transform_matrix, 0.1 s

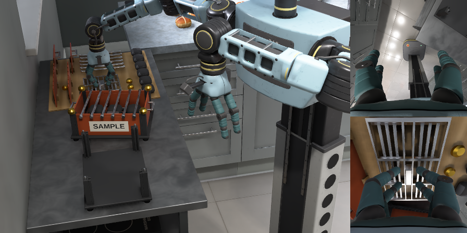R 300 -692 54, -1 0 -100, -92 40 0, 30, tips 19 -24 131, 19 23 131, -19 23 131, -19 -23 131. L 397 108 296, 0 0 -100, 0 -100 0, 112, tips 19 66 131, 19 -66 131, -19 -66 131, -19 66 131. Base. Camera 1084 951 960, -48 -71 -51, -81 58 -4
right matrix: -0.399 -0.917 -0.006 0.300 -0.917 0.399 -0.004 -0.692 0.006 0.004 -1.000 0.054; gripper: 0.030; thumb: 0.019 -0.024 0.131; index: 0.019 0.023 0.131; middle: -0.019 0.023 0.131; ring: -0.019 -0.023 0.131
left matrix: 1.000 0.001 -0.003 0.397 0.001 -1.000 0.001 0.108 -0.003 -0.001 -1.000 0.296; gripper: 0.112; thumb: 0.019 0.066 0.131; index: 0.019 -0.066 0.131; middle: -0.019 -0.066 0.131; ring: -0.019 0.066 0.131
base: 0.000 0.000 0.000

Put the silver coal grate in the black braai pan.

right matrix: -0.399 -0.917 -0.005 0.300 -0.917 0.399 -0.005 -0.693 0.007 0.002 -1.000 0.045
left matrix: 1.000 0.001 -0.003 0.397 0.001 -1.000 0.000 0.108 -0.003 0.000 -1.000 0.296
